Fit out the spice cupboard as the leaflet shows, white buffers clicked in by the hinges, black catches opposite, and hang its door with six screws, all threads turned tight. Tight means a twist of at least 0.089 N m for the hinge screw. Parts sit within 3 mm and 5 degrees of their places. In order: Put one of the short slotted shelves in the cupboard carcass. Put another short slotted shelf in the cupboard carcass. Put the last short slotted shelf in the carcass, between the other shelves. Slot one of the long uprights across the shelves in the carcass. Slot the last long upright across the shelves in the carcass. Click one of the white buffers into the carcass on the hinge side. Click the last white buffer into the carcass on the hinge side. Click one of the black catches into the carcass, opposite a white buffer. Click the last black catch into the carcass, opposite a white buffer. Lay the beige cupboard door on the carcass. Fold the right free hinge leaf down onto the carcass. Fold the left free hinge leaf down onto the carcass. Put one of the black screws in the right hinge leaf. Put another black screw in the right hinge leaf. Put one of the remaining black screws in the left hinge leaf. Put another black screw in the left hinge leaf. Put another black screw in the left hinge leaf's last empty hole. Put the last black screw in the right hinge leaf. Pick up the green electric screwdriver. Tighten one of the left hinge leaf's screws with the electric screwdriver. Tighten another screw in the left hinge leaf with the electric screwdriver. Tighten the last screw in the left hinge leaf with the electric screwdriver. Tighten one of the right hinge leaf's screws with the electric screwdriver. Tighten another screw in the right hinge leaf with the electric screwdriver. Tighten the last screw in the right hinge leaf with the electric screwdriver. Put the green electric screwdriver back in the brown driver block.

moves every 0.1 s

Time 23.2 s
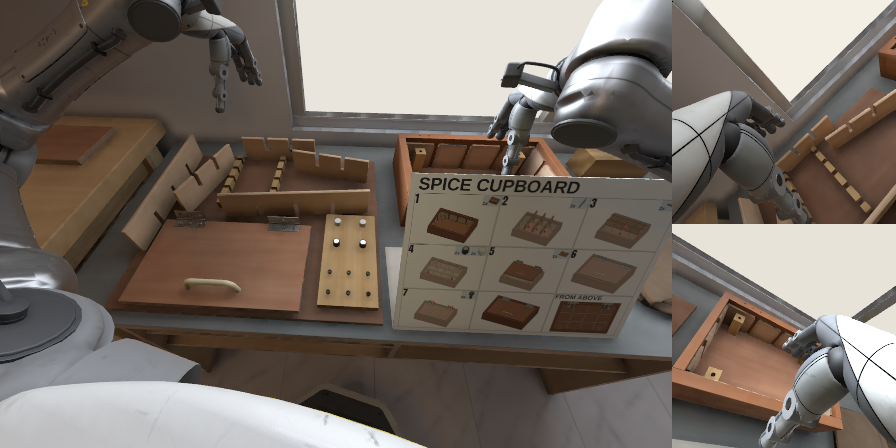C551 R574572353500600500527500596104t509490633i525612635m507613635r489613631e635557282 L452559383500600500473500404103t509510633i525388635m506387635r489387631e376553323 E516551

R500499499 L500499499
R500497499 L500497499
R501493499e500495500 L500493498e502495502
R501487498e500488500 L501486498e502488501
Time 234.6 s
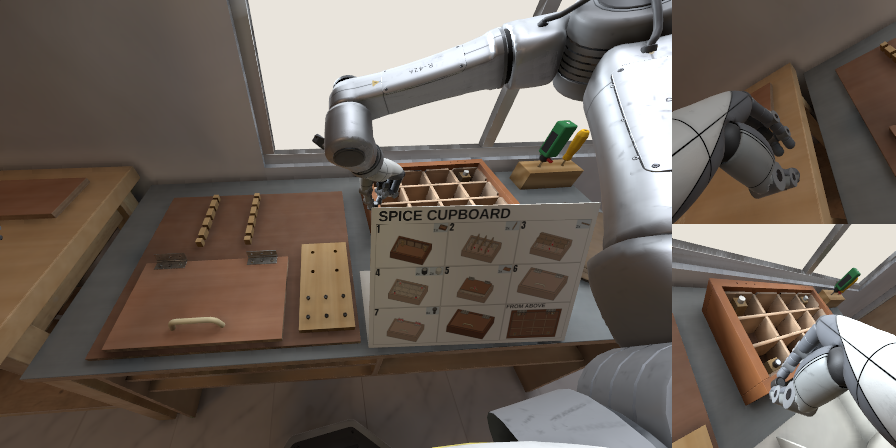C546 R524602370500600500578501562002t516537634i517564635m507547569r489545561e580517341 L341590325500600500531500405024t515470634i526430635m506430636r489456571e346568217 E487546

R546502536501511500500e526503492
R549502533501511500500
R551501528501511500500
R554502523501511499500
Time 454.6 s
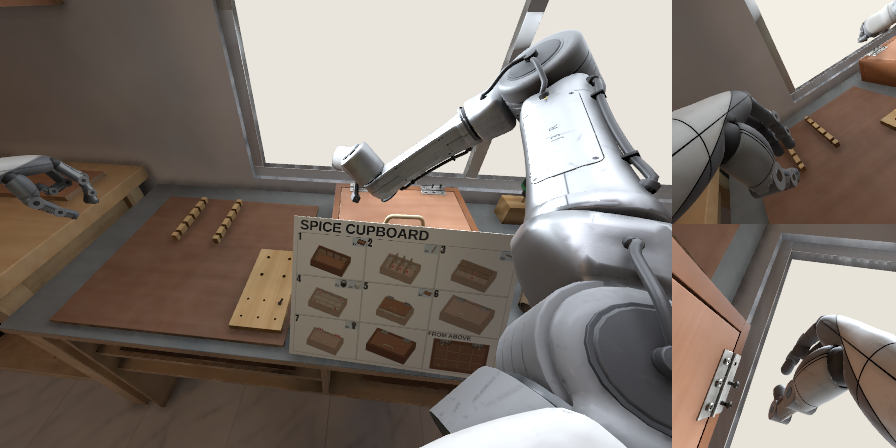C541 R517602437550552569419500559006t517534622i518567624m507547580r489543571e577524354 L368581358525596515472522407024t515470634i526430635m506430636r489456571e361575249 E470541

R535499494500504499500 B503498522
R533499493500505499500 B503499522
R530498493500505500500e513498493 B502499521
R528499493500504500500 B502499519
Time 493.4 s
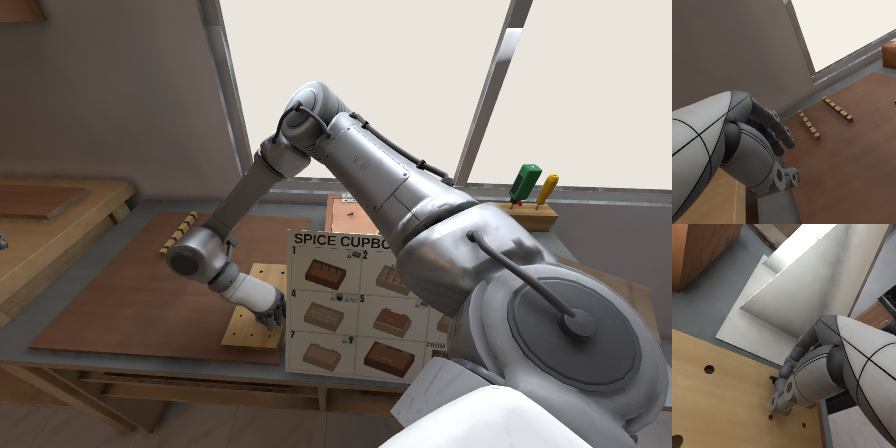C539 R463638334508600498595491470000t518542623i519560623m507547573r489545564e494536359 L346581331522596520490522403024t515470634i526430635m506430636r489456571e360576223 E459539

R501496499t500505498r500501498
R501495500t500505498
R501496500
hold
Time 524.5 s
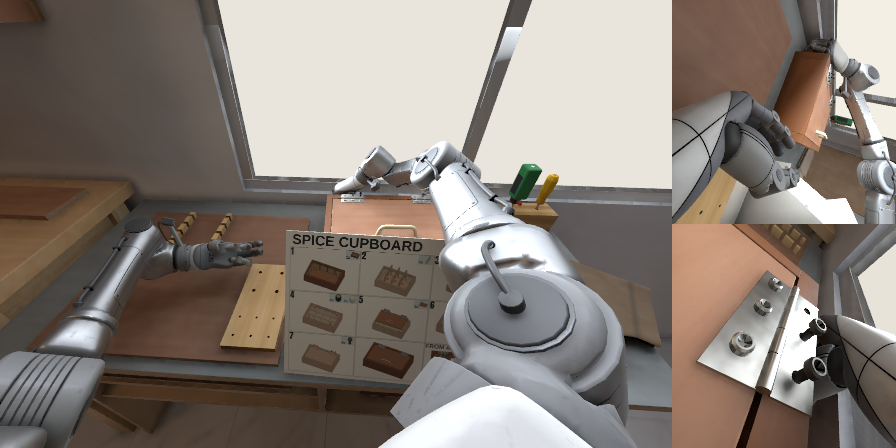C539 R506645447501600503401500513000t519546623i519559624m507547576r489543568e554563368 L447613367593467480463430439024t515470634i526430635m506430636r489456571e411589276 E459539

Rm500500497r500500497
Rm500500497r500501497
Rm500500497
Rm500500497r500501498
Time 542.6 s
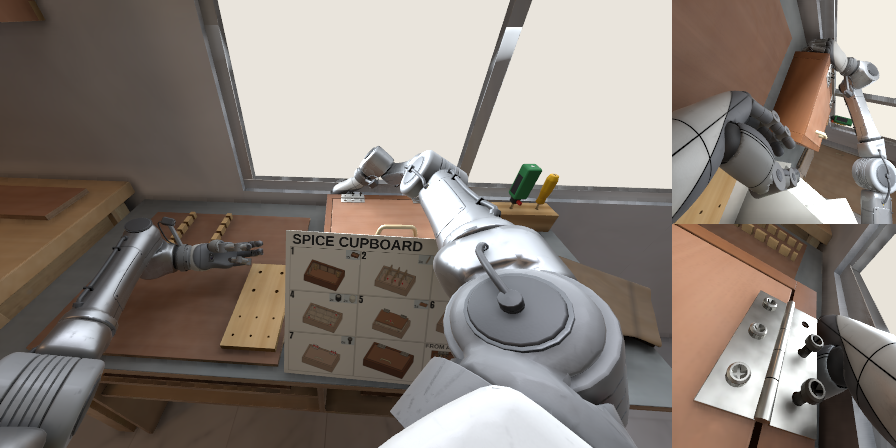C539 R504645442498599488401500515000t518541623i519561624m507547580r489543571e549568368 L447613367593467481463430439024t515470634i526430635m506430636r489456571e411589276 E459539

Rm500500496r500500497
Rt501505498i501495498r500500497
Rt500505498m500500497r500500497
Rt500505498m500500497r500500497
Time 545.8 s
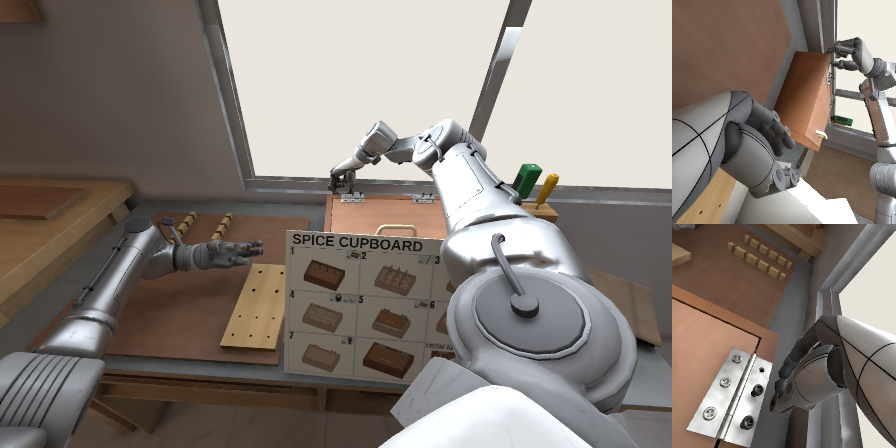C539 R504624444498599489401500515000t518542622i519560624m507548570r489546562e553553368 L447613367592467480463430439024t515470634i526430635m506430636r489456571e411589276 E459539

R500461496500499500500
R499464490502494500500
R499471485505488500500
R499480483506484500500
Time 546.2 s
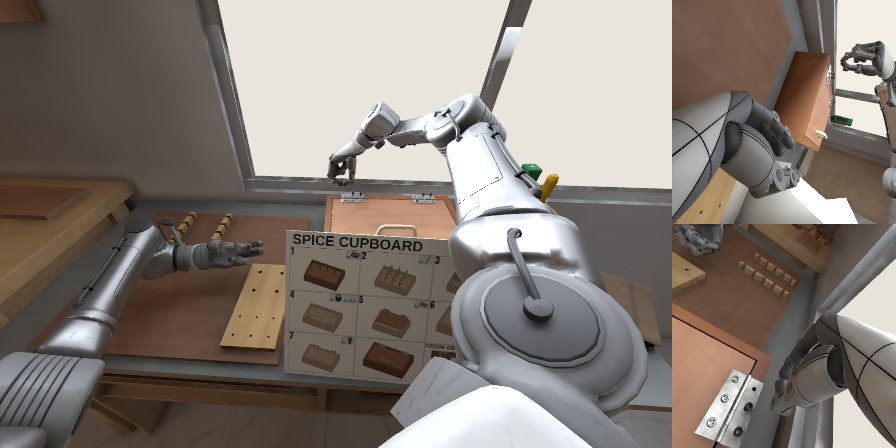C539 R504612440499600493400500504000t518542622i519560624m507548570r489546562e557542367 L447613367592467480463430439024t515470634i526430635m506430636r489456571e411589276 E459539

R499487482505482500500
R499492483504481500500
R500493484504481501500
R501495485502481501500
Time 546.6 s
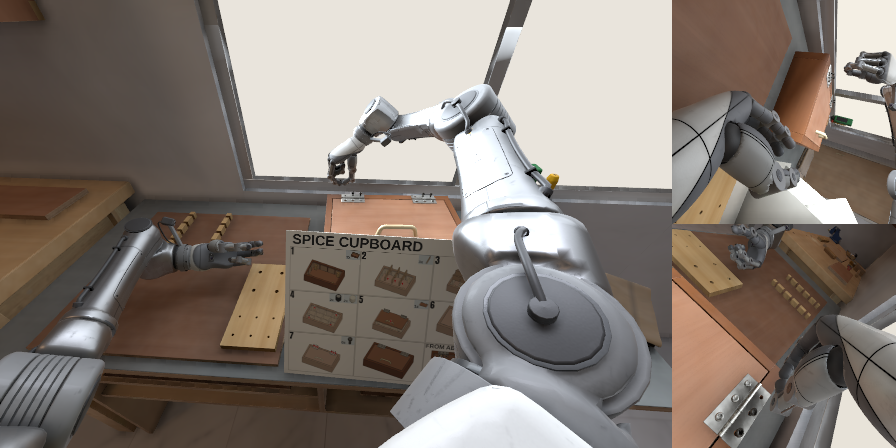C539 R504608435500600500403500478000t518542622i519560624m507548570r489546562e560539366 L447613367592467480463430439024t515470634i526430635m506430636r489456571e411589276 E459539

R502497485501481500500e487503503
R502499486500481500500
R502499486500481499500
R503500487500480499500
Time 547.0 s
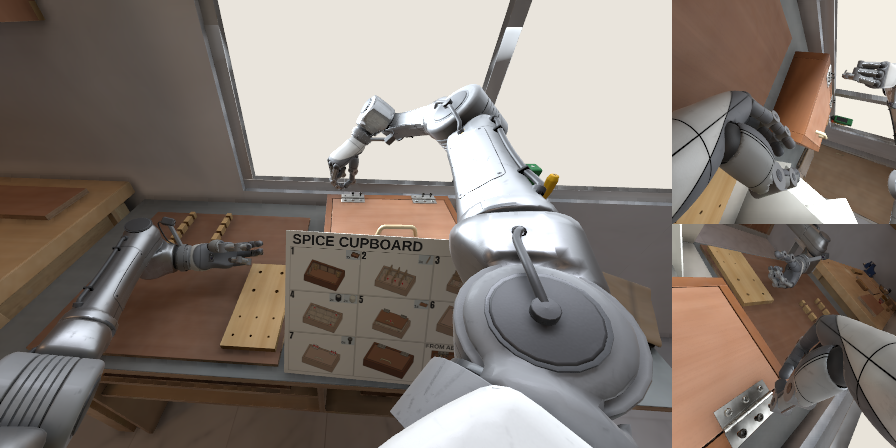C539 R505609430500600501412500452000t518542622i519560624m507548570r489546562e557539367 L447613367593467480463430439024t515470634i526430635m506430636r489456571e411589276 E459539

R503500487500480500500
R503500487499481500500
R503500486500481499500
R503500486500481499500
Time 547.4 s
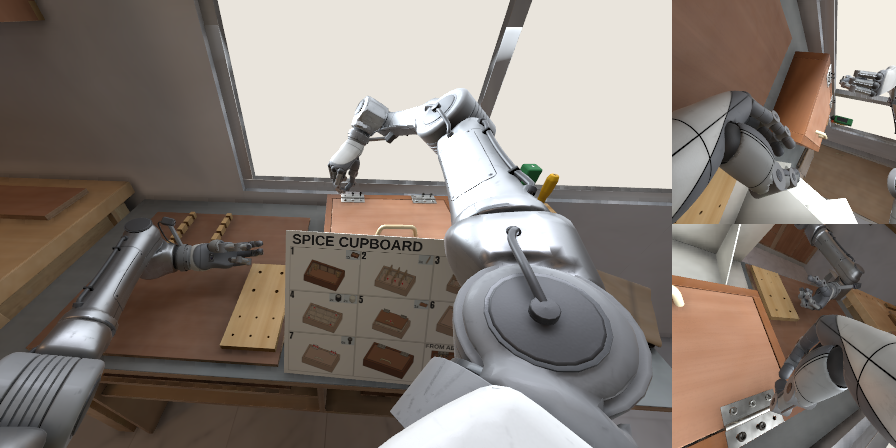C539 R506609425500600501429500429000t518542622i519560624m507548570r489546562e553540368 L447613367593467480463430439024t515470634i526430635m506430636r489456571e411589276 E459539

R503499486500481500500
R503499487499481500500
R503499487499481499500
R503500487500481499500
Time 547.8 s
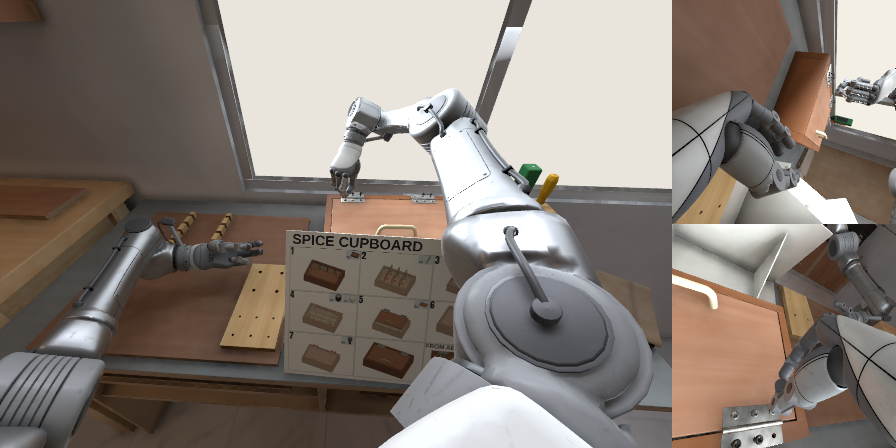C539 R507609421500600500451500413000t518542622i519560624m507548570r489546562e549541369 L447613367593467481463430439024t515470634i526430635m506430636r489456571e411589276 E459539

R503499486500481500500
R503499486500481500500
R503500487500481499500
R503500487500480499500
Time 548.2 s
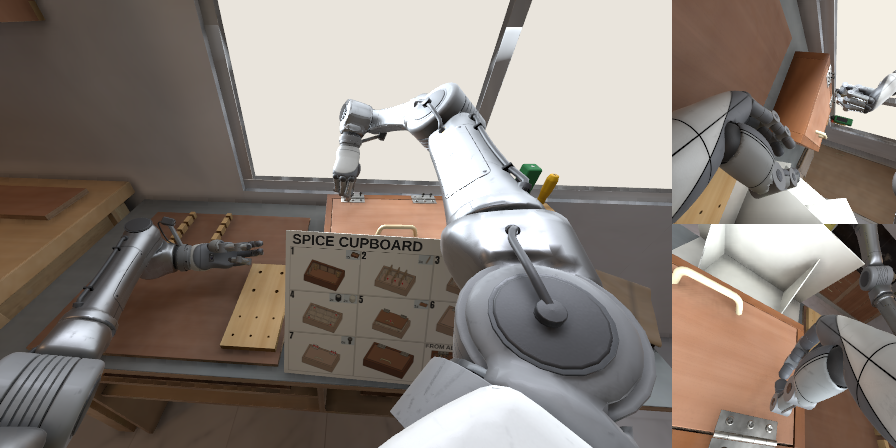C539 R509610416500600500477500403000t518542622i519560624m507548570r489546562e548538369 L447613367593467480463430439024t515470634i526430635m506430636r489456571e411589276 E459539

R503500487500480499500
R503499487500481500500
R503500486500481500500e493494500
R503504487500482500500e492495500
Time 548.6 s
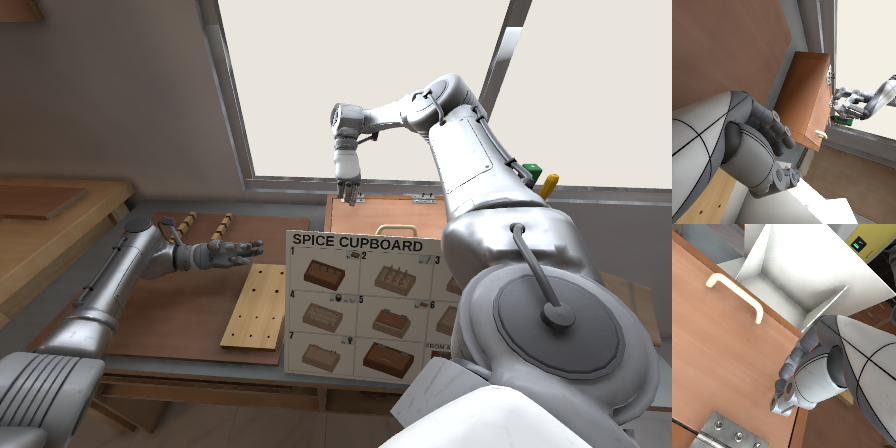C539 R510611411499600501505501400000t518542622i519560624m507548570r489546562e547535368 L447613367593467480463430439024t515470634i526430635m506430636r489456571e411589276 E459539

R502509488500484499500
R502514492500489499500
R501514496
R500509498500499500500
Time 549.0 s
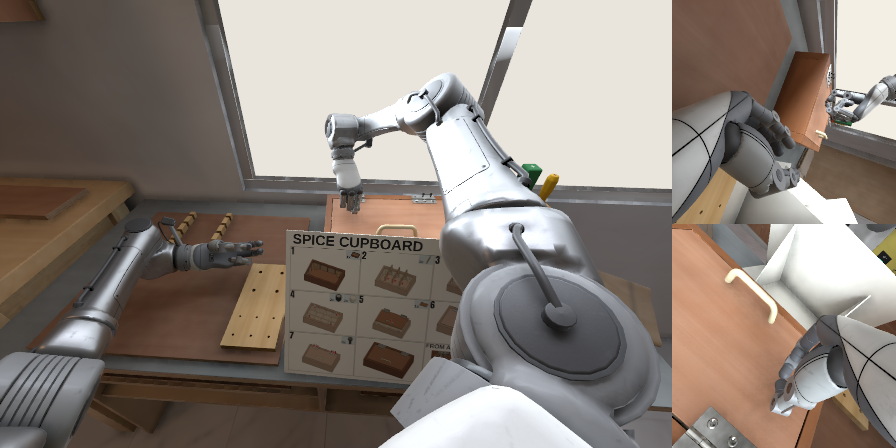C539 R511616409500600500518500402000t518542622i519560624m507548570r489546562e546535368 L447613367593467481463430439024t515470634i526430635m506430636r489456571e411589276 E459539

R500503498
hold
R500498497500500500500
hold
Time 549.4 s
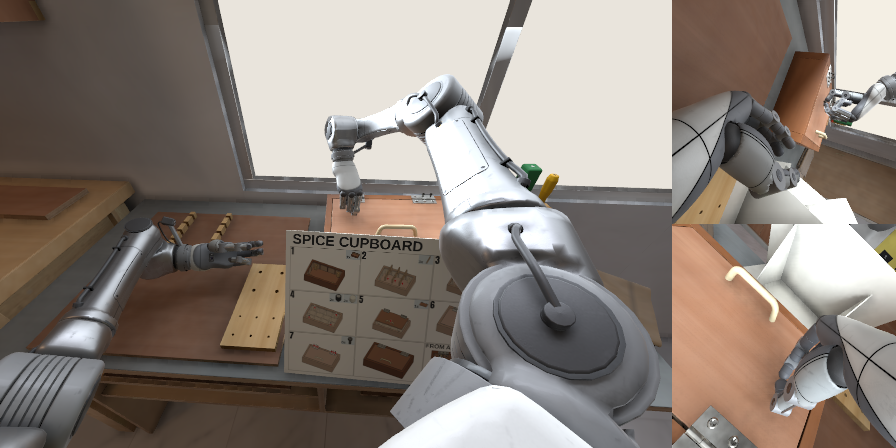C539 R510617409500600500518500402000t518542622i519560624m507548570r489546562e546535368 L447613367593467480463430439024t515470634i526430635m506430636r489456571e411589276 E459539

hold
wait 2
R500499499
R500499500
R500499500
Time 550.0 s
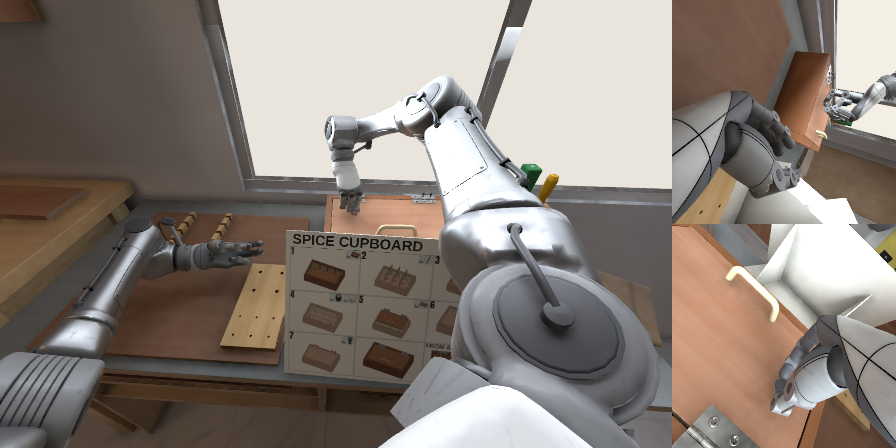C539 R510617410500600500518500402000t518542622i519560624m507548570r489546562e545536369 L447613367593467480463430439024t515470634i526430635m506430636r489456571e411589276 E459539

hold
hold
R500500498
R500502498
R500503498
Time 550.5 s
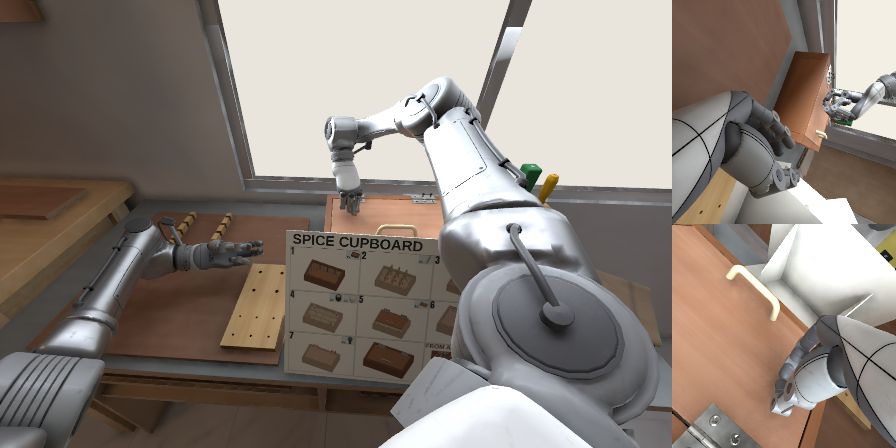C539 R510618410500600500518500402000t518542622i519560624m507548570r489546562e545536369 L447613367593467480463430439024t515470634i526430635m506430636r489456571e411589276 E459539

R500502498
R500501498
R500500498
hold
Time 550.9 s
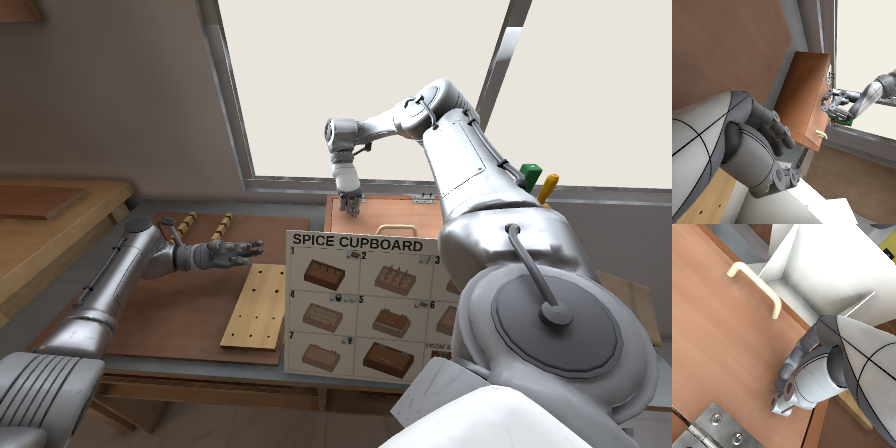C539 R510619410500600500518500402000t518542622i519560624m507548570r489546562e545537369 L447613367593467480463430439024t515470634i526430635m506430636r489456571e411589276 E459539

Rt500505497
R501499498t500505497
Rt500505497
Rt500506498
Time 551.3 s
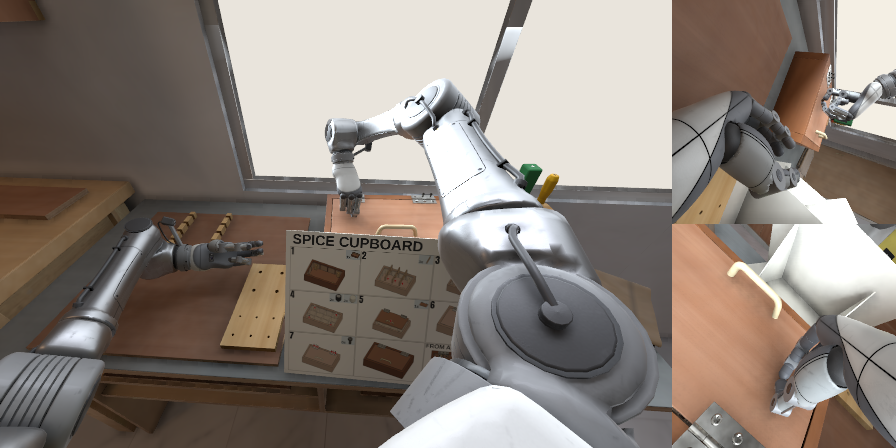C539 R511619410500600500518500402000t518542622i519560624m507548570r489546562e545537369 L447613367593467480463430439024t515470634i526430635m506430636r489456571e411589276 E459539

Rt500506498
Rt500503499i500498499
Rt500500499i500499500
Rt500499500i500501500
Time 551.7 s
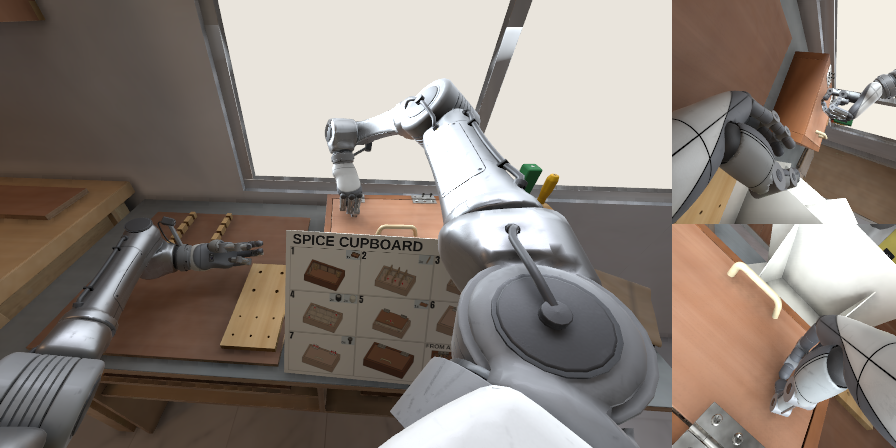C539 R511619410500600500518500402000t518541622i519560624m507548570r489546562e545537369 L447613367593467481463430439024t515470634i526430635m506430636r489456571e411589276 E459539

Rt500499500
Rt500499500i500502500
Rt500498500i500502500
Rt499495500i499506500m500500502r500499501
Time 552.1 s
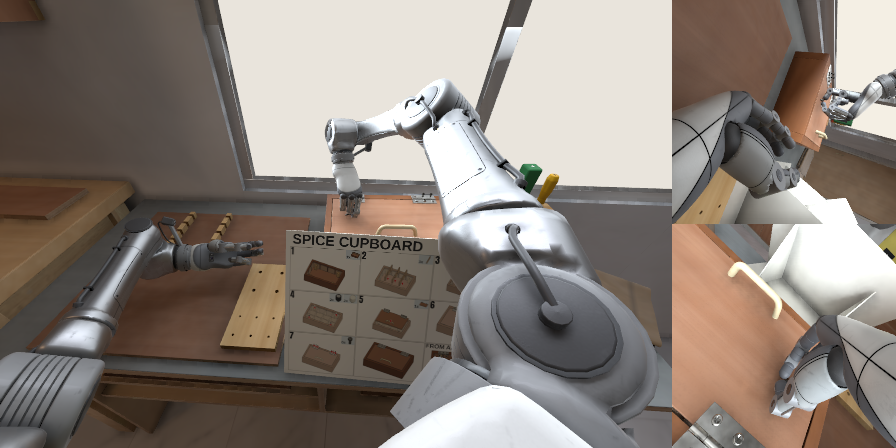C539 R511619410500600500518500402000t518540622i519562624m507548570r489546562e545537369 L447613367593467480463430439024t515470634i526430635m506430636r489456571e411589276 E459539

Rt499495500r500498505
Rm500499507r500498507
Rm500499507r500499506
Rr500499504
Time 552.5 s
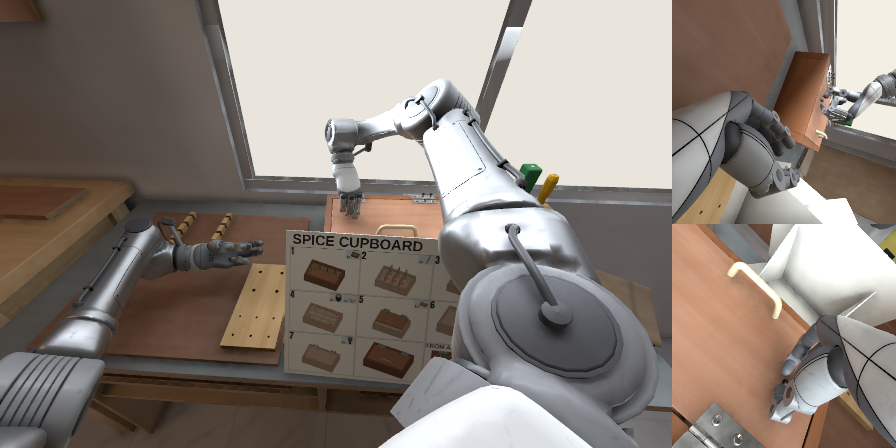C539 R511619410500600500518500402006t517535622i518567624m507547576r489544568e545537369 L447613367593467480463430439024t515470634i526430635m506430636r489456571e411589276 E459539

Rr500500503
Rm500500502r500500502
Rr500500501
Rm500500502
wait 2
R500494498
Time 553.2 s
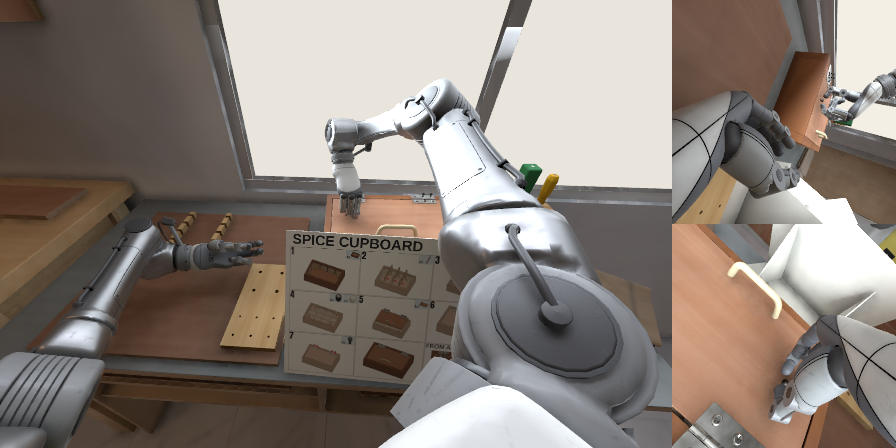C539 R511619410500600500518500402006t517535622i518567624m507547580r489544571e545537369 L447613367593467481463430439024t515470634i526430635m506430636r489456571e411589276 E459539

R500490498501501501500
R501487498503505504500
R502487497505510508500
R502489497505514510500
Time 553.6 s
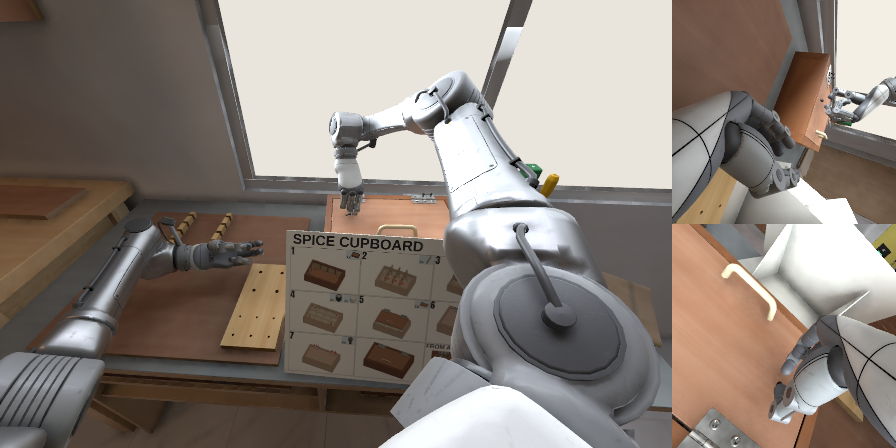C539 R511615410495600504511505401006t517535622i518567624m507547580r489544571e551533367 L447613367592467480463430439024t515470634i526430635m506430636r489456571e411589276 E459539

R502492497505515510500
R501495497504515510500
R501496497504515509500
R501496497503515509500
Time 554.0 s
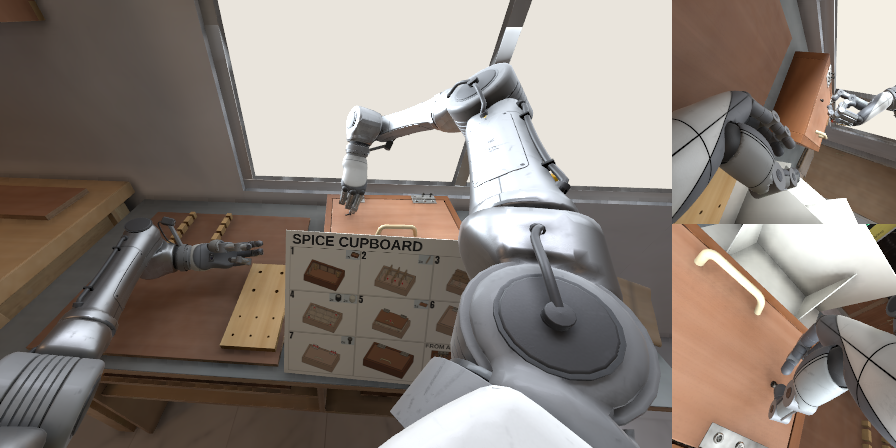C539 R510613410483598513489511401006t517535622i518567624m507547580r489544571e564531364 L447613367593467480463430439024t515470634i526430635m506430636r489456571e411589276 E459539

R501496497503516509500
R501495497502517508500
R501496498501517508500
R501496498501517508500
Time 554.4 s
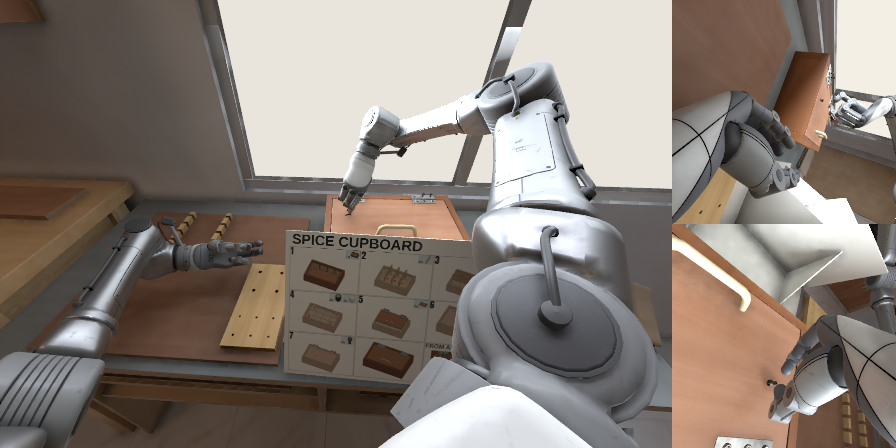C539 R510611410477595521464511407006t517535622i518567624m507547580r489544571e575530360 L447613367593467480463430439024t515470634i526430635m506430636r489456571e411589276 E459539

R501496498501517507500
R501496497500517507500e517496490
R501497497499517507500
R500497498499518507500
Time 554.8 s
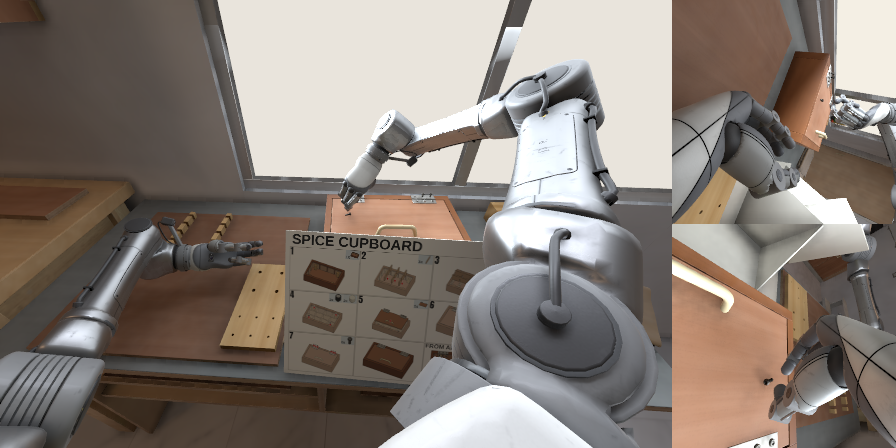C539 R511610410473593527442507419006t517535622i518567624m507547580r489544571e583528355 L447613367593467480463430439024t515470634i526430635m506430636r489456571e411589276 E459539

R500497498498518506500
R500496498498518506500
R501496498498518506500
R500497498497518506500
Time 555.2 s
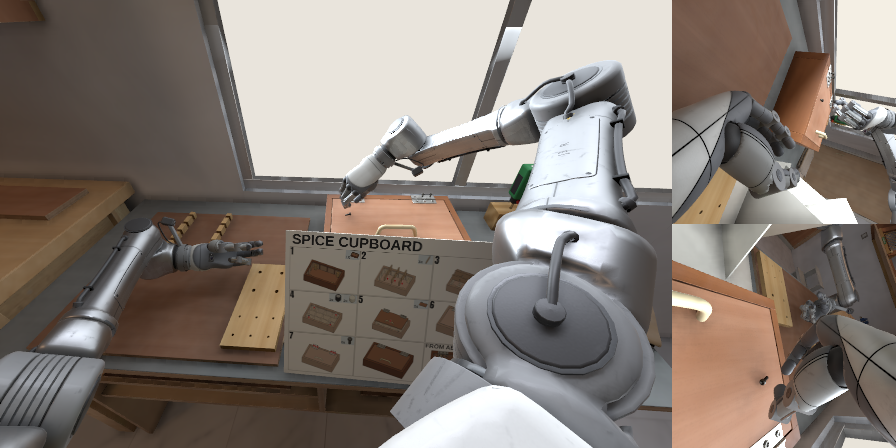C539 R511610410474591531422499437006t517535622i518567624m507547580r489544571e590528351 L447613367593467480463430439024t515470634i526430635m506430636r489456571e411589276 E459539

R500497498497518505500
R500498498496518505500
R500497498496517505500
R500497498496517505500
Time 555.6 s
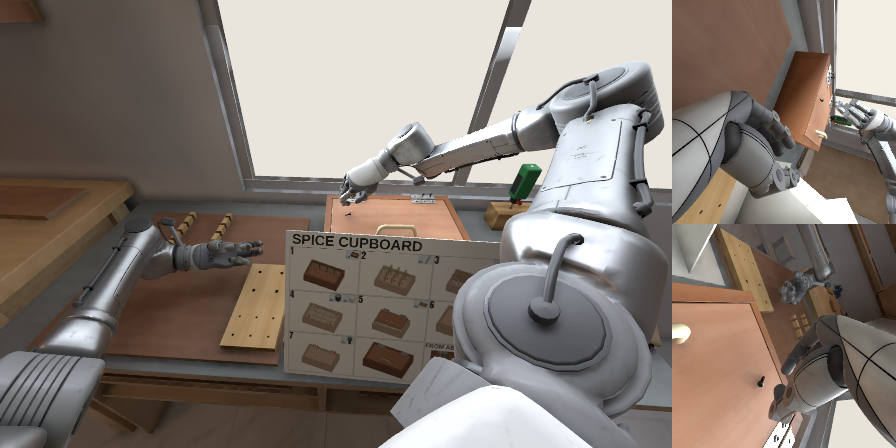C539 R511609410475592532409490459006t517535622i518567624m507547580r489544571e595528347 L447613367593467480463430439024t515470634i526430635m506430636r489456571e411589276 E459539

R500498498496518504500
R500498498495518504500
R499498499495517504500
R499498499495517504500
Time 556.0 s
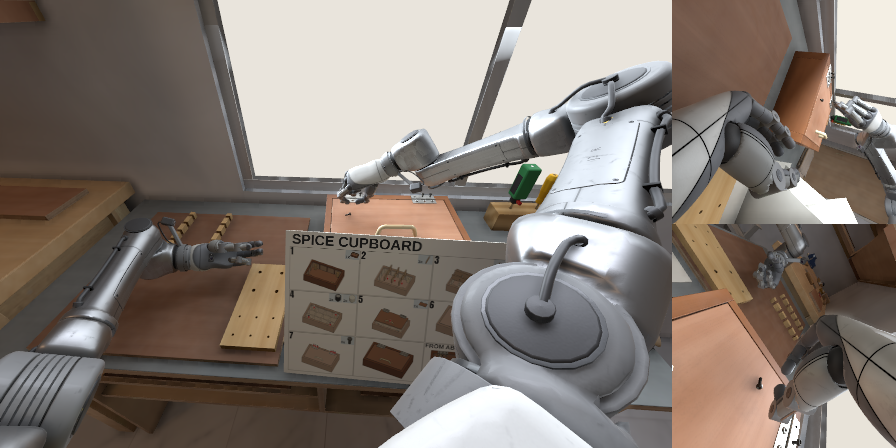C539 R511609410478593531403482484006t517535622i518567624m507547580r489544571e598527344 L447613367593467480463430439024t515470634i526430635m506430636r489456571e411589276 E459539

R500498499494517503500
R500498498494517503500
R499498498495517503500
R499498499495517503500
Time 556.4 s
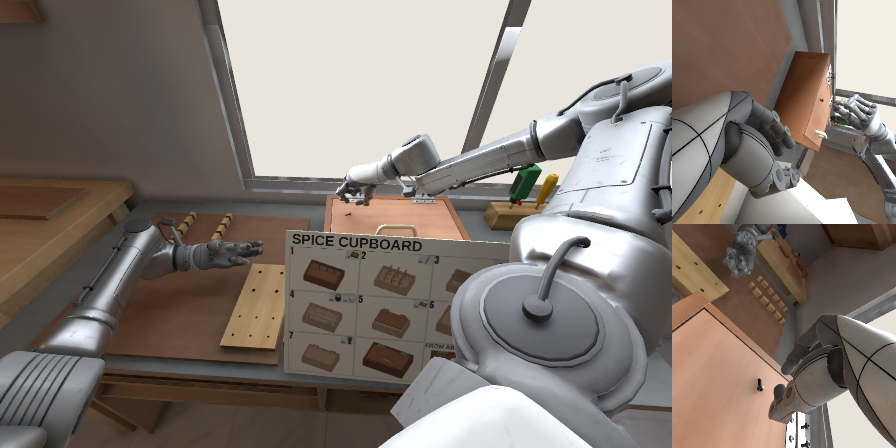C539 R511609409481594528403478510006t517535622i518567624m507547580r489544571e601527342 L447613367593467480463430439024t515470634i526430635m506430636r489456571e411589276 E459539

R500498499494516502500
R500499499494516502500
R499499499494516502500
R499499499494517502500
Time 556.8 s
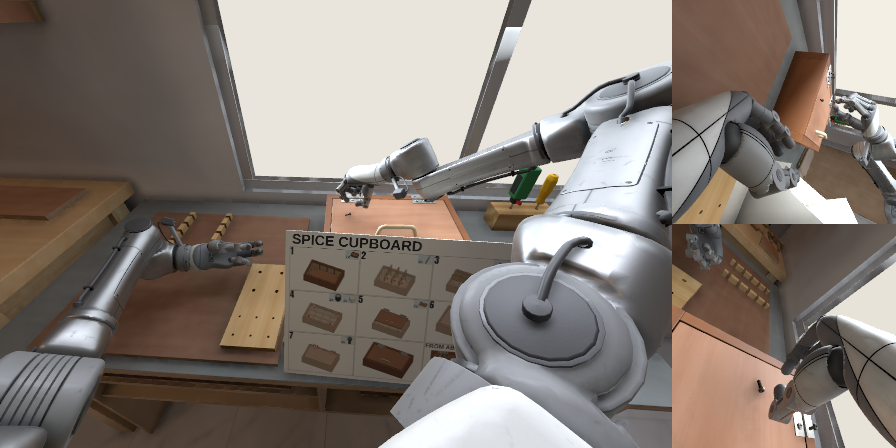C539 R511609410484596523409477535006t517535622i518567624m507547580r489544571e601526341 L447613367593467481463430439024t515470634i526430635m506430636r489456571e411589276 E459539

R499499500494518502500
R500500499493519501500
R500500499493518501500
R499500499494518500500
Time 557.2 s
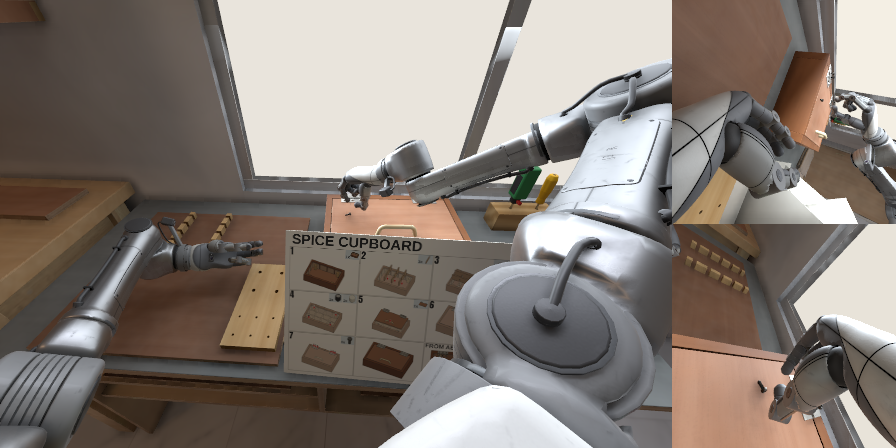C539 R511610410487598517422480559006t517535622i518567624m507547580r489544571e601526341 L447613367593467480463430439024t515470634i526430635m506430636r489456571e411589276 E459539

R499501499494518500500e497504505
R499501499494517500500
R501502499494517499500
R499500500495517499500
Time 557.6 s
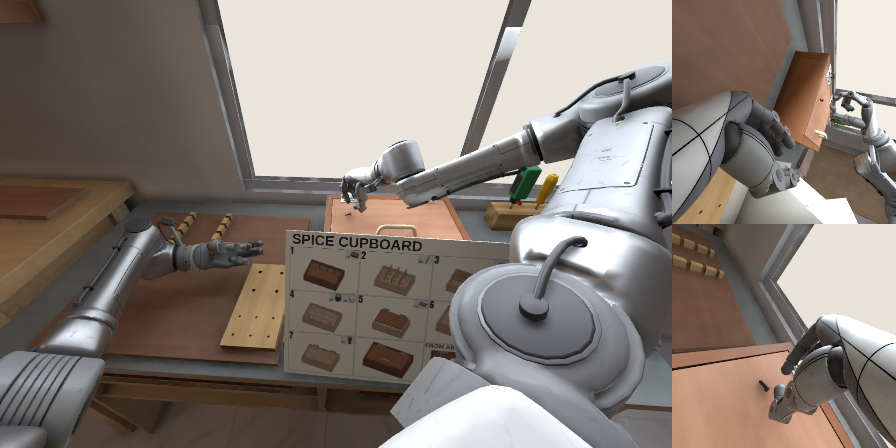C539 R511611410491599511439486578006t517535622i518567624m507547580r489544571e600527343 L447613367593467481463430439024t515470634i526430635m506430636r489456571e411589276 E459539

R499501499495517499500
R499502499495518498500
R499502500495519497500
R499502499495519496500
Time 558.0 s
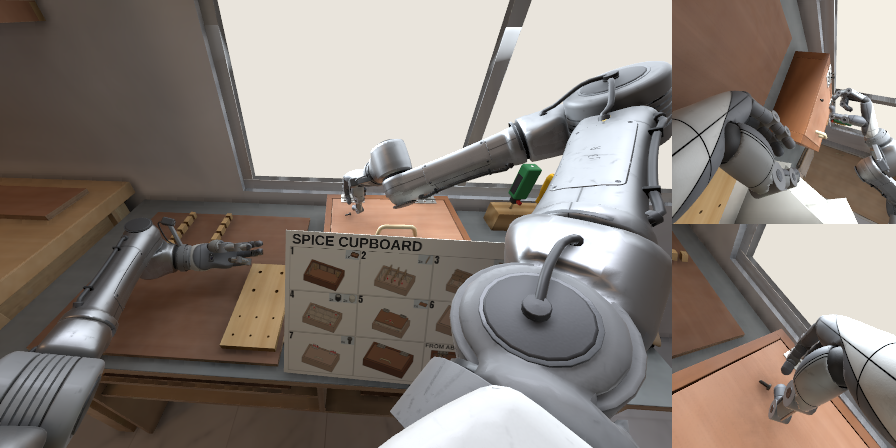C539 R511612410495600505462494592006t517535622i518567624m507547580r489544571e596527346 L447613367593467481463430439024t515470634i526430635m506430636r489456571e411589276 E459539

R499502499496517496500
R499501499497512497500
R499501499499507498500
R500506499
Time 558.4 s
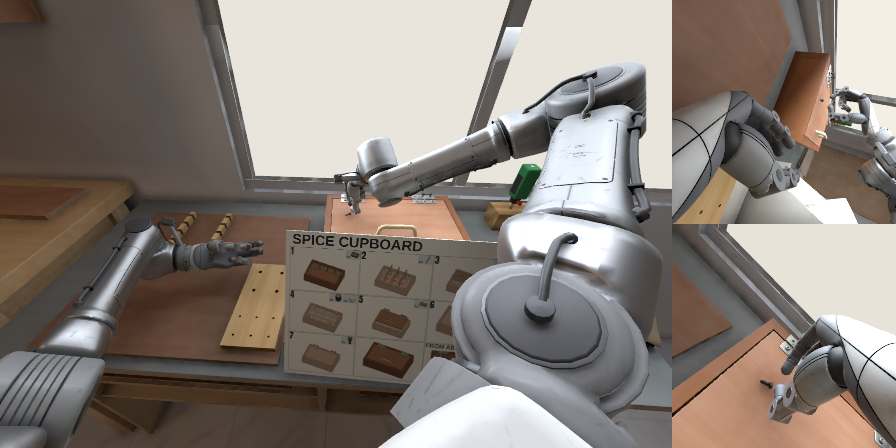C539 R511614410499600500479500598006t517535622i518567624m507547580r489544571e592528349 L447613367593467481463430439024t515470634i526430635m506430636r489456571e411589276 E459539

R500512498500501499500e491502507
R500512499
R500508499
R500504498
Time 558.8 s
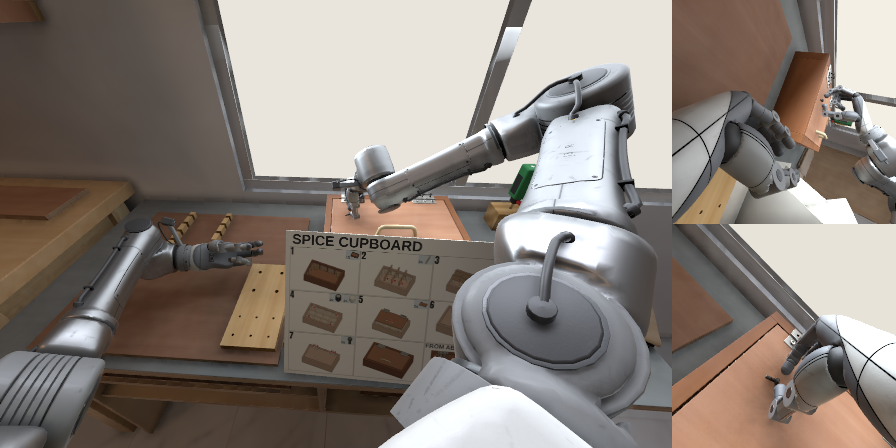C539 R511618410500600500480500598006t517535622i518567624m507547580r489544571e590529351 L447613367593467481463430439024t515470634i526430635m506430636r489456571e411589276 E459539

hold
hold
hold
R498499499
R497499498
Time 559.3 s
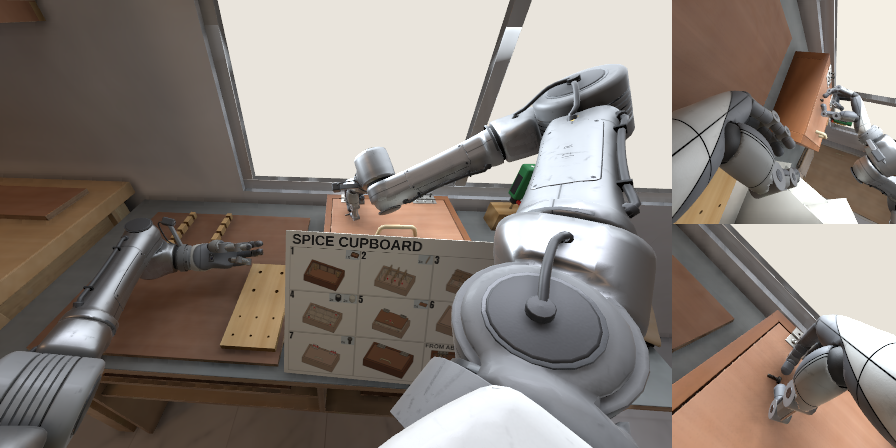C539 R511619410500600500480500598006t517535622i518567624m507547580r489544571e590529351 L447613367593467481463430439024t515470634i526430635m506430636r489456571e411589276 E459539

R497499498
R498499498
hold
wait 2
Rt501502500i501495499
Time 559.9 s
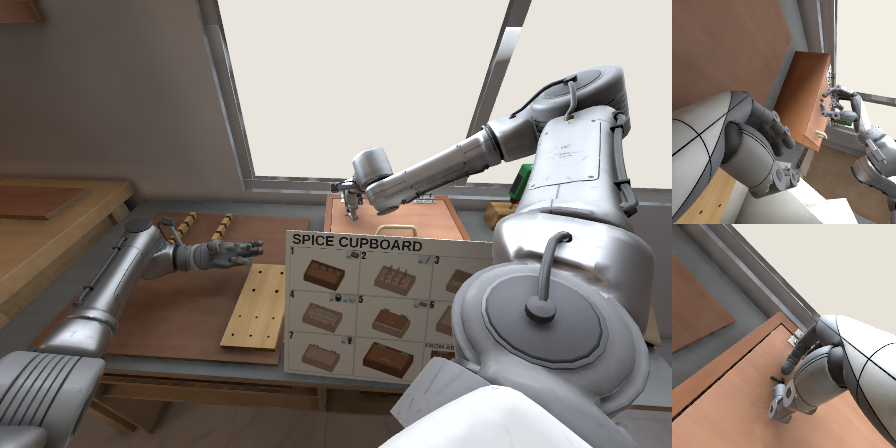C539 R510619409500600500480500598006t517535622i518567624m507547580r489544571e589529352 L447613367593467481463430439024t515470634i526430635m506430636r489456571e411589276 E459539

Rt501504500i501494499
Ri501494500
Rt500504500i500495500
Rt500504500i500495500
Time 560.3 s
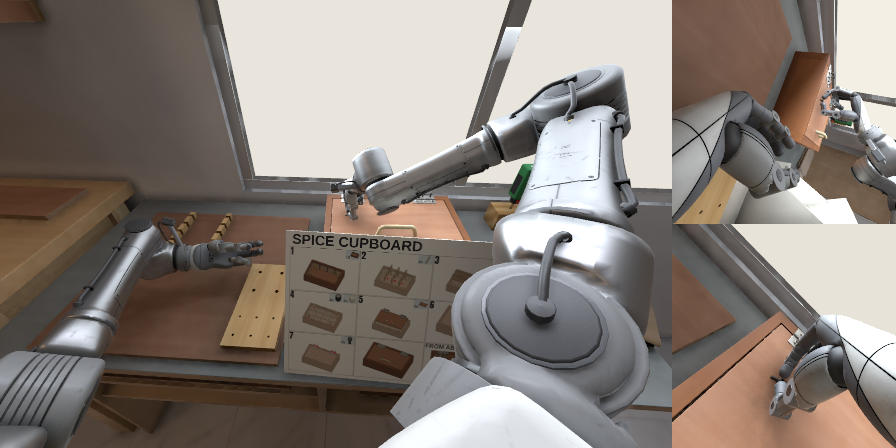C539 R510619409500600500480500598000t518539622i519561624m507547580r489544571e589529352 L447613367593467481463430439024t515470634i526430635m506430636r489456571e411589276 E459539

Rt501504501i501495500
Rt499500500i500499499
Rt500503498i501496497m500500498r500500498
Rt500504498m500500496r500500497
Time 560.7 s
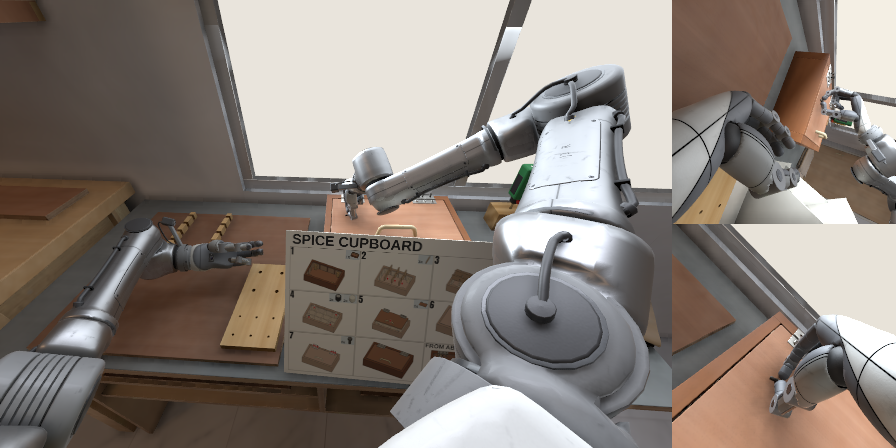C539 R510619410500600500480500598000t518540622i519559623m507547580r489543571e589529352 L447613367593467481463430439024t515470634i526430635m506430636r489456571e411589277 E459539

Rt501505498i501496498r500500497
Rm500500497r500500497
Ri500497499m500500497r500500497
Rt500503499i500498499m500500497r500500497
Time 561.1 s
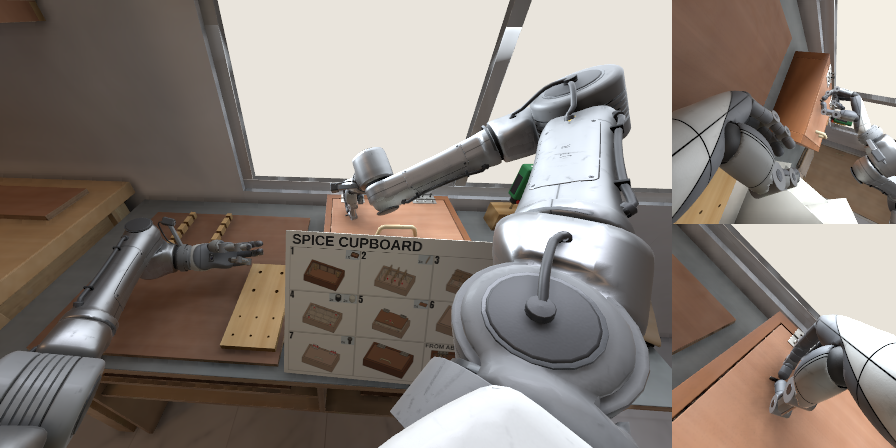C539 R510619410500600500480500598000t518540622i520558623m507547575r489544567e589529352 L447613367593467480463430439024t515470634i526430635m506430636r489456571e411589277 E459539

Rm500500497r500501498
hold
hold
hold
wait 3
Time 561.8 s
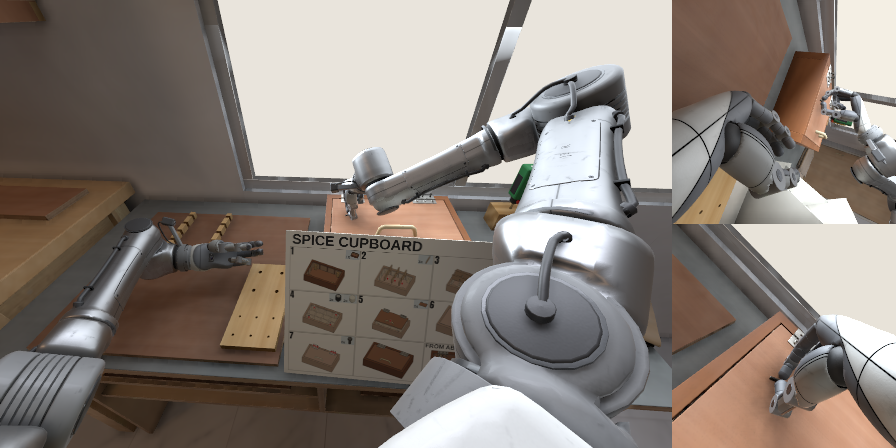C539 R510619410500600500480500598000t518540622i519559623m507547572r489544565e589529352 L447613367593467481463430439024t515470634i526430635m506430636r489456571e411589276 E459539

R500497499
hold
R500495498
R500495498
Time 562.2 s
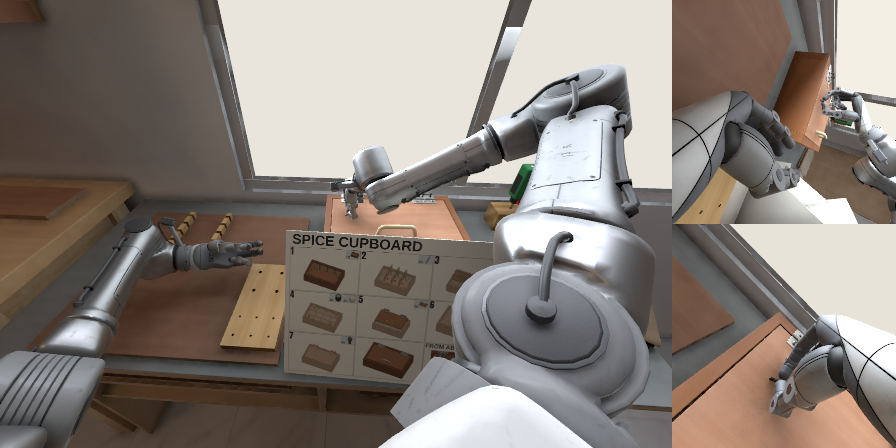C539 R510618409500600500480500598000t518540622i519559623m507547572r489544565e590529351 L447613367593467481463430439024t515470634i526430635m506430636r489456571e411589276 E459539

R500495498
hold
hold
hold
R499492500502498497500
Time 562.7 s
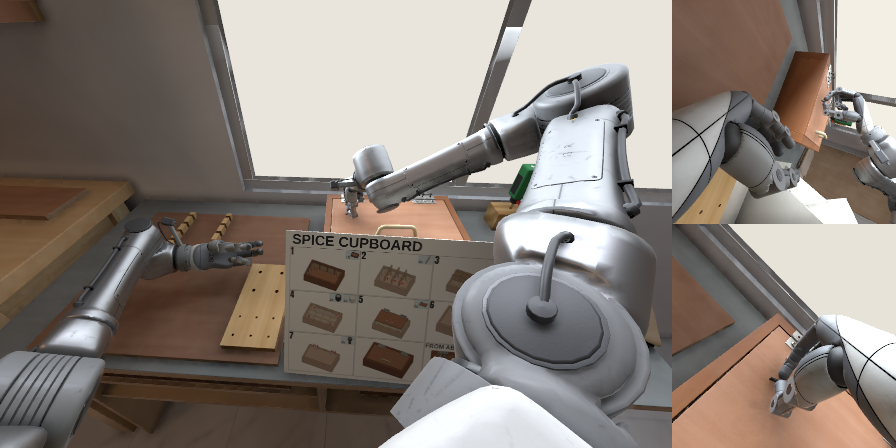C539 R510617409500600500480500598000t518540622i519559623m507547572r489544565e590529351 L447613367593467481463430439024t515470634i526430635m506430636r489456571e411589276 E459539

R498486502504495494500
R496487504507492491500
R496494505508490489500
R496498505509490487500
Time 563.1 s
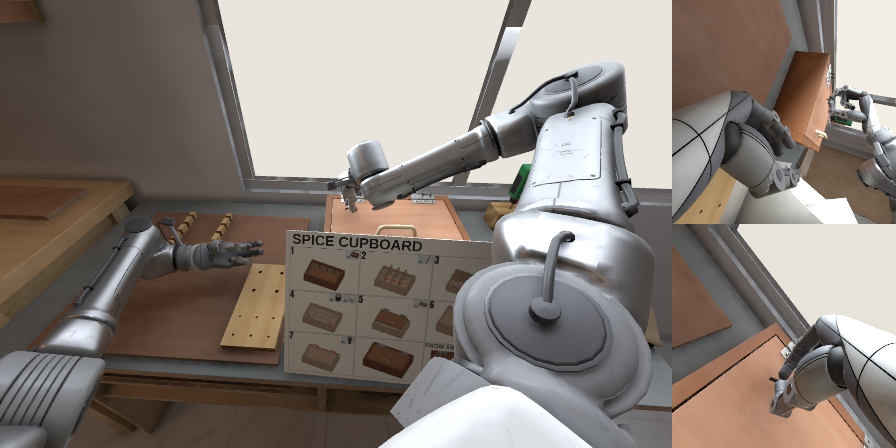C539 R509614412511599509470495595000t518540622i519559623m507547572r489545565e588528352 L447613367593467480463430439024t515470634i526430635m506430636r489456571e411589277 E459539

R497499505509490487500
R496499505509489487500
R496499505509489487500
R496499505509489487500
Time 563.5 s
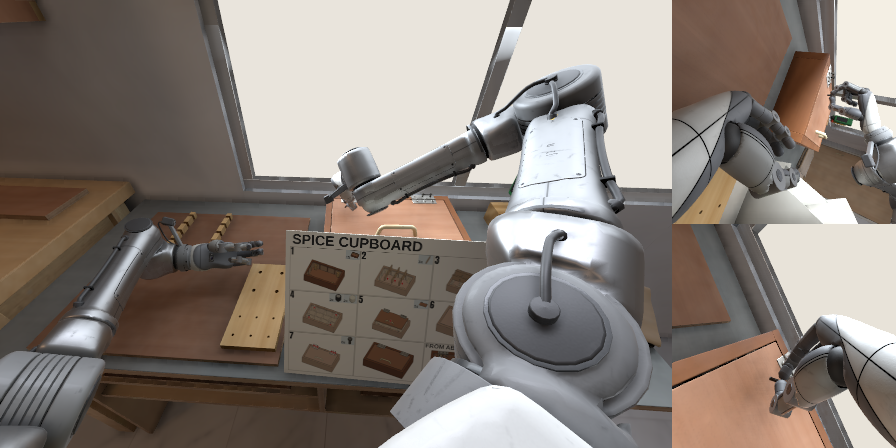C539 R508613415527593524454490588000t518540622i519559623m507547572r489545565e584530355 L447613367593467480463430439024t515470634i526430635m506430636r489456571e411589276 E459539

R497500505509489487500
R497500506509489487500e488501507
R497500505510489487500
R497499505510489487500
